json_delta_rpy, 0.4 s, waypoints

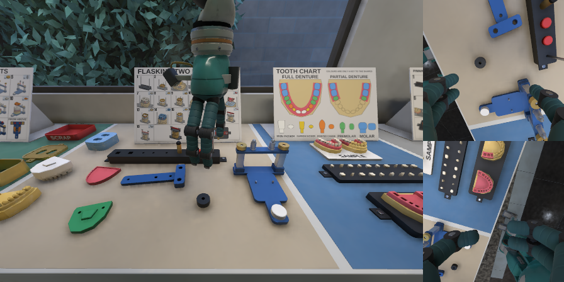R 333 -360 1041, 0 0 -100, -93 -36 0, 34, tips 0 -27 130, 12 25 130, -12 25 131. L 444 -1 937, -1 0 -100, 95 -32 0, 99, tips 0 60 146, 12 -56 147, -12 -57 147. Base. Head 0 28. Camera 200 0 1070, 88 0 -47, 0 -100 0

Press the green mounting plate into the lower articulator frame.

{"right": {"position": {"x": -0.3, "y": 0.5, "z": 0.5}, "rotation": {"roll": 0.0, "pitch": 0.1, "yaw": 0.0}, "thumb": {"thumb_x": 0.0, "thumb_y": 0.3, "thumb_z": 0.0}, "index": {"index_x": 0.0, "index_y": 0.1, "index_z": -0.4}, "middle": {"middle_x": 0.0, "middle_y": -0.2, "middle_z": -0.1}}, "left": {"position": {"x": -30.0, "y": 100.0, "z": -20.0}, "rotation": {"roll": -0.1, "pitch": 0.1, "yaw": -23.5}, "grip": 0.59, "thumb": {"thumb_x": 0.0, "thumb_y": -11.5, "thumb_z": 0.2}, "index": {"index_x": 0.0, "index_y": 11.6, "index_z": 0.2}, "middle": {"middle_x": 0.0, "middle_y": 16.8, "middle_z": 0.2}}, "base": {"forward": 0.1, "left": -0.3, "turn_left": 0.0}}
